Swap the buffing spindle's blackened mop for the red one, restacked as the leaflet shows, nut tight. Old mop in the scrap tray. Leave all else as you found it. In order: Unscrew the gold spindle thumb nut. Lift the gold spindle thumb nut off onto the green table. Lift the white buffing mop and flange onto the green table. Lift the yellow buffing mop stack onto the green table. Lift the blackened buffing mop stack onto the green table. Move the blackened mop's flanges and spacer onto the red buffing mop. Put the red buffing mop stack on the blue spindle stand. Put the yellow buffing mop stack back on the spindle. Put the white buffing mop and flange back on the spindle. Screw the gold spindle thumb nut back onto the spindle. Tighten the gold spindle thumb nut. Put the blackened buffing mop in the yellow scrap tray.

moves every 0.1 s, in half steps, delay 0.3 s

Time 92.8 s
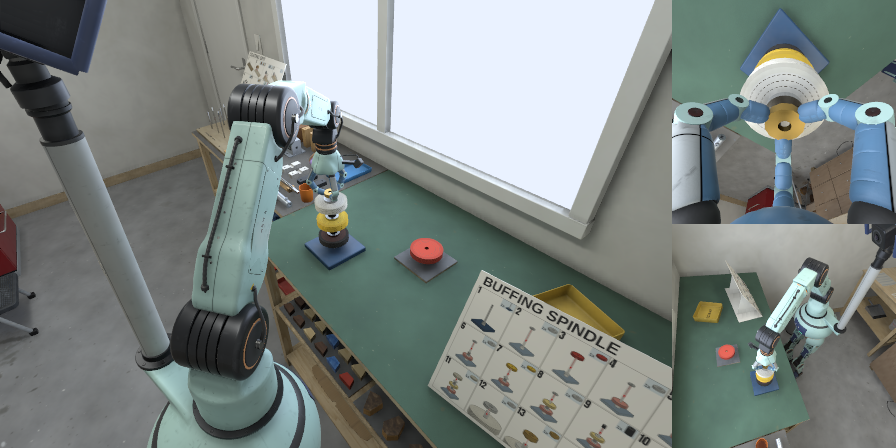C538 R485650483500600500434500425030t500476632i521511632m480511632e466557405

Rt500506497
Ri490494494m510496494
R500496500
hold
R503496499t500507496
Rt500508496i489493493m512495493
Rt500509495i487492492m513494492
Ri487492491m514493491
R500496500500502500500t500505498i493495496m507496496
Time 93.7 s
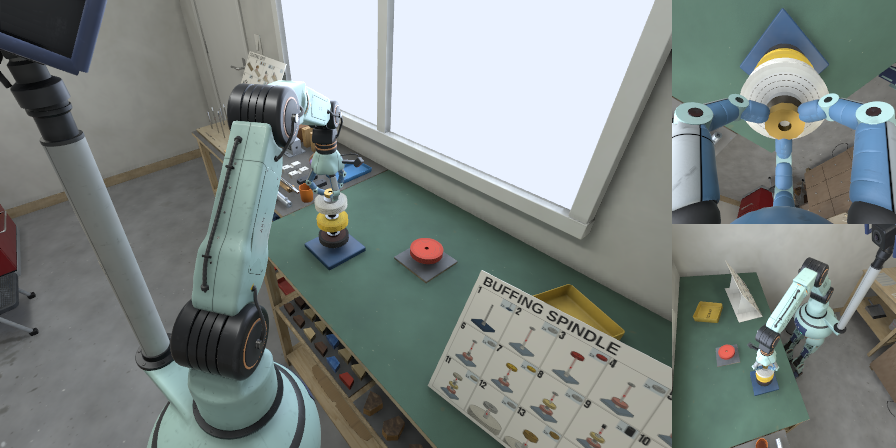C538 R485650483500600500435500424031t500476632i521511632m480511632e466557404

Rt500499500i500499500m501500500
R501496498500504500500t500498500i502501500m498501500
R501498498500504500500t500496500i503502500m497502500
R500500500500528500500t500496500i503502499m497502499
R500502500499570502500i502501500
R500502500499598502500i501501500m498501500
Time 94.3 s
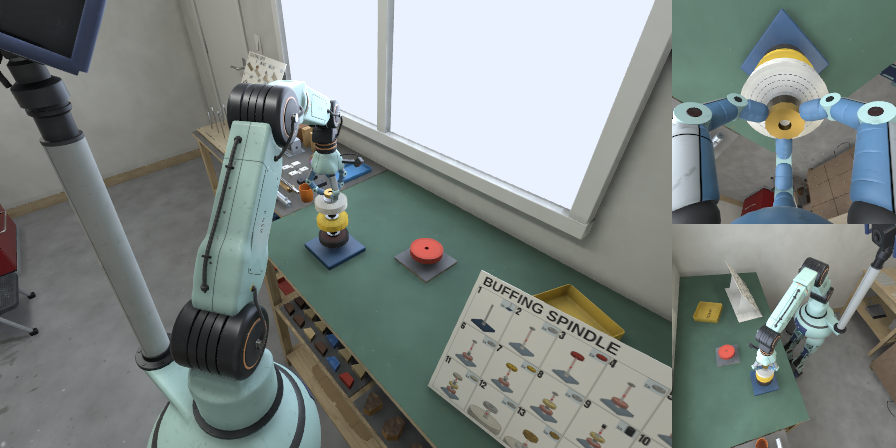C538 R486650483500600500433500425035t500474632i523512633m478512633e466557404

R500502500500608500500
R500500500500608500500
R500500500500608500500
R500500500498610499500i500501500
R500500500498610499500
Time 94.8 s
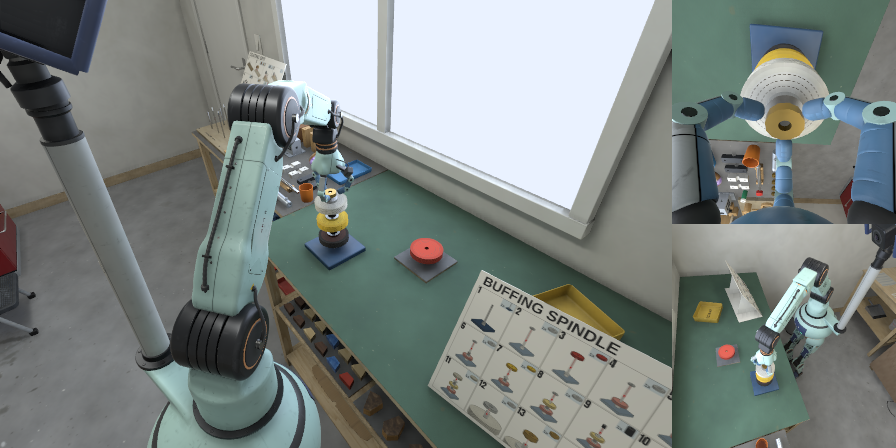C538 R486650483500600500400500491041t500471632i525514632m476514633e466557404

R500500500500608500500
R500500500500608500500
R500500500500610500500
R500500500500610500500
R500500500500608500500
